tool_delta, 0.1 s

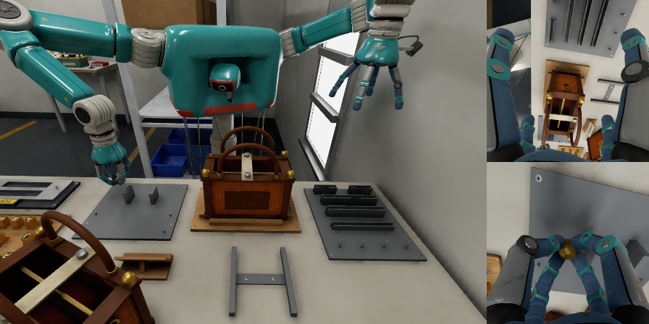R -368 415 552, 0 100 -1, 84 -1 -54, 13, tips 0 -14 123, 14 0 122, 0 13 123, -13 0 123. L 289 146 533, 0 100 0, 82 0 -57, 126, tips 0 72 124, 73 0 123, 0 -73 124, -73 0 123. Base. Camera 1306, 1 53 85, 100 -3 0

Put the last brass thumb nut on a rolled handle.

R522533474500500500487t500509496i490500495m500486493r513500493 L500501500t500500500i500500501m500500500r501500500 B500500500
